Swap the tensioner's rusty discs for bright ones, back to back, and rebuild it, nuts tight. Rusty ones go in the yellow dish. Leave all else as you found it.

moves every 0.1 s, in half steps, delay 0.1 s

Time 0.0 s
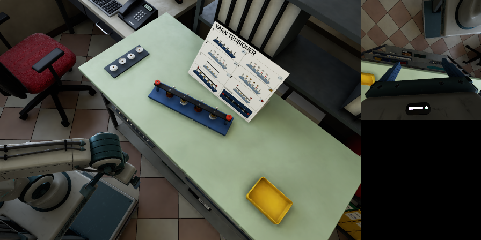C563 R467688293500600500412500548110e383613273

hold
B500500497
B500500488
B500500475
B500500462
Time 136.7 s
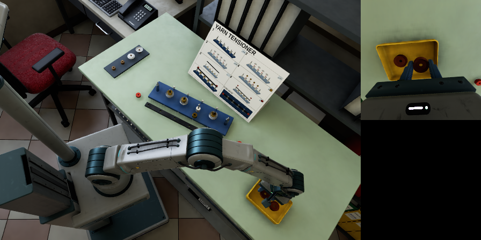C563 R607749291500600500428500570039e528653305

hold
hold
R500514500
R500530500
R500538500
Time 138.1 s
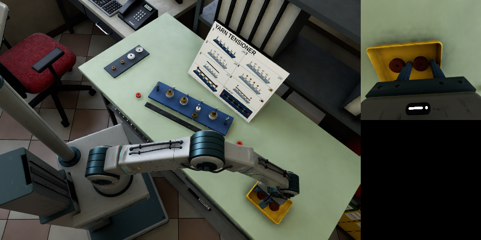C563 R607753291500600500428500570049e529654305

R473448532500498502500
R455468554500496502500
R437484574500496500500
R426490586500496500500
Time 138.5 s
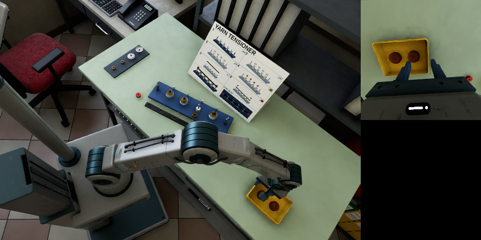C563 R600743299500600500427500568052e520643310

R426492588
R428492588500496500500
R426492588
R426492588500496502500
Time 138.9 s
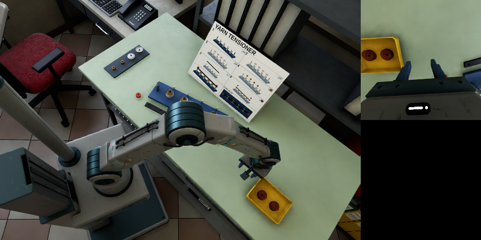C563 R584742318501600500425500566052e509633318

R426492586500496502500e450470540
R426494586500496502500
R426492588500496500500
R428492586500496500500
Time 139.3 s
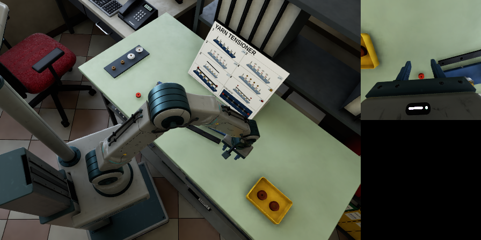C563 R568740337500600500423500564052e498627326

R428492586
R426492588500496502500
R426494588
R426494588500496500500
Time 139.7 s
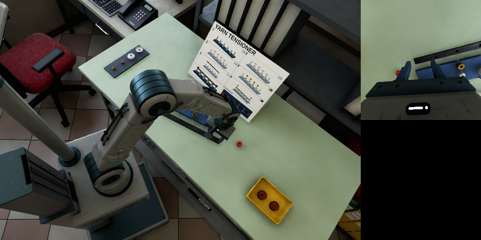C563 R552739355500600500422500562052e489623331

R426492588500496500500
R426492588502496500500
R426492586502496502500
R428492586500496502500
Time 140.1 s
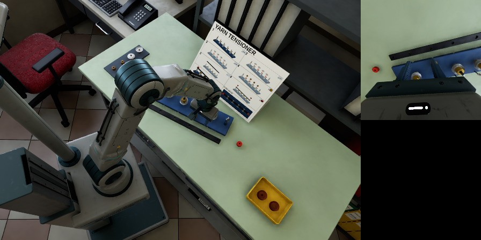C563 R537737374501600500420500560052e481621336

R428492588500496500500
R426494588500496500500
R426494586500496500500
R426494586
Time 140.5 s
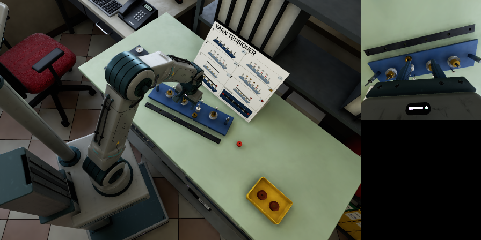C563 R521736393500600500419500558052e476622342

R426494586500496500500
R428492588
R428494588502496502500
R426498588502496500500
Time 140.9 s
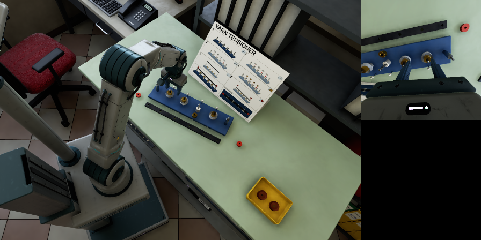C563 R505734411500600500417501556052e471624350

R426504586500496500500
R426508588500496500500
R428512586500496500500e473532558
R428514586502496500500
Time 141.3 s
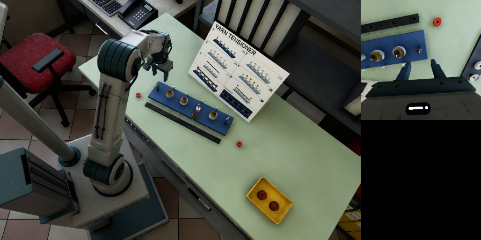C563 R490735430500600499416500554052e466630362

R426514586502496500500
R428514586
R428514586500496500500
R428514588
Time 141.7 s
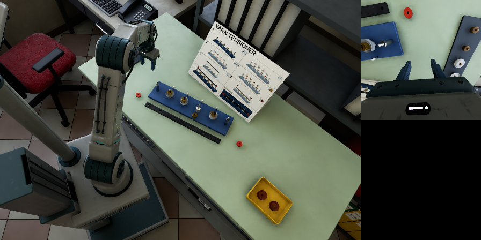C563 R474738449500600500414500552052e461639374

R426514586502496500500
R428514584502496500500
R432516580502496500500
R448528561500496500500
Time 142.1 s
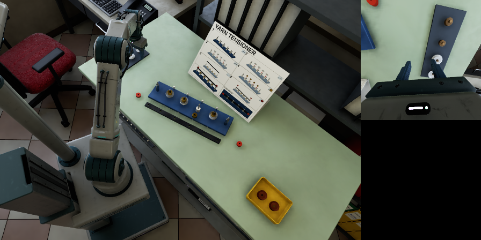C563 R459741467500600500413500549052e454653386

R466540537
R486534517502498500500
R496520504
R500508500
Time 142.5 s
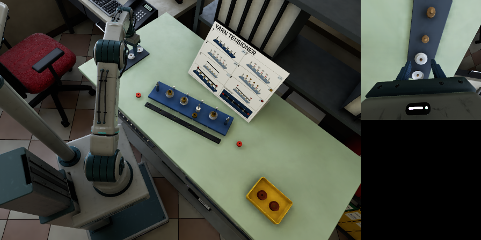C563 R453748474500600500412501547052e452661391

hold
hold
hold
hold
hold
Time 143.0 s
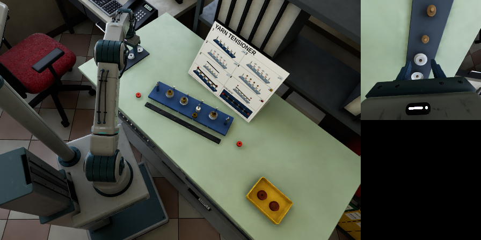C563 R453749474500600500412500547052e452661391

R500512498
R500524498
R500530498
R500526500
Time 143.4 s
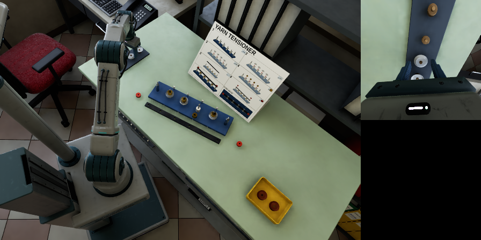C563 R453753474500600500412500547052e452662392

R500516498
hold
hold
R502498500500500500483
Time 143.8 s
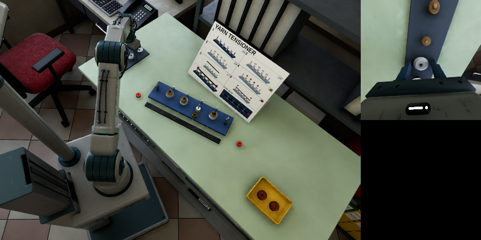C563 R453755474500600500412500547052e452663392

hold
R500500500
hold
hold
R500500500500500500496
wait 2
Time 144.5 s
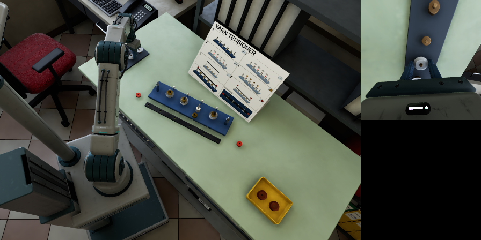C563 R453755474500600500412500547038e452663392

R500480500
R502460498
R513448487
R526452474
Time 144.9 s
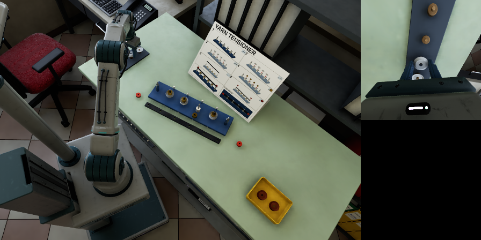C563 R454748473500600500412500547038e452660390

R548464456
R568480438
R579488429
R579488427
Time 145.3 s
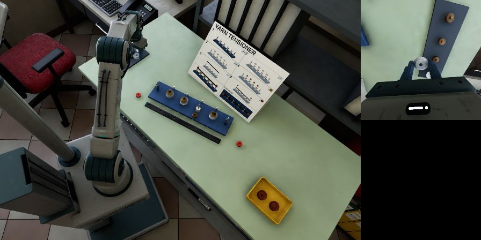C563 R467743461500600500412500547038e459647382

R579488427
R579488427
R579488427
R579488429
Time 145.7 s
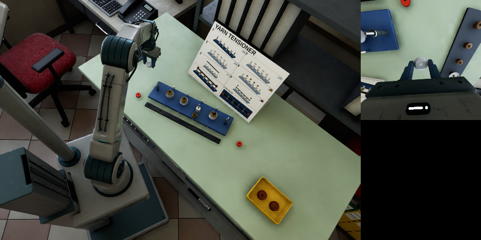C563 R483740446500600500412500547038e466638371

R579488427
R579488429
R579488427
R579490429
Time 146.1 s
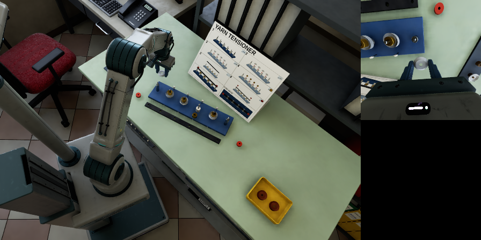C563 R500738430500600500412500547038e473632362

R579490429
R579488427
R579488427
R579488429
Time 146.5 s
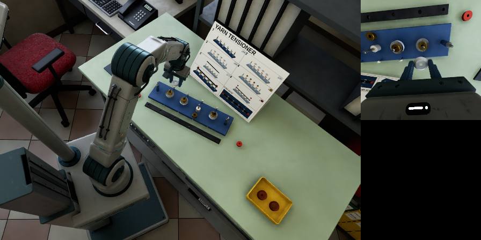C563 R517736415500600500412500547038e479628353

R579490429
R579488429e521492470
R577490429e521494474
R570494434
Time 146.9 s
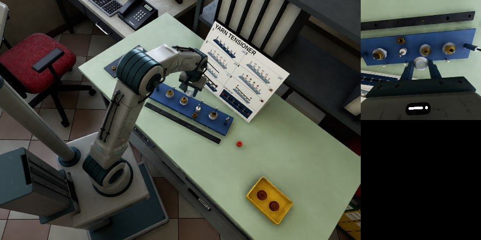C563 R533733400500600500412500547038e484626346

R553512451
R533530469
R515534487
R504526496
